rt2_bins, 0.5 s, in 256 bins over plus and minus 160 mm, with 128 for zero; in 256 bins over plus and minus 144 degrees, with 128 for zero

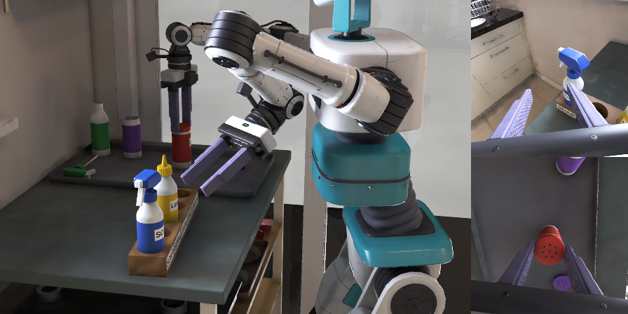R 461 -460 129, 0 0 -100, -46 -89 0, 54. L 396 185 192, 71 46 -53, 55 -84 1, 65. Base. Camera 354 1565 701, -2 -95 -31, -100 2 0

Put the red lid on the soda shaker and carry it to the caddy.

0 125 128 128 128 128 128 174 128 128 128 128 128 128 126 128 128 128
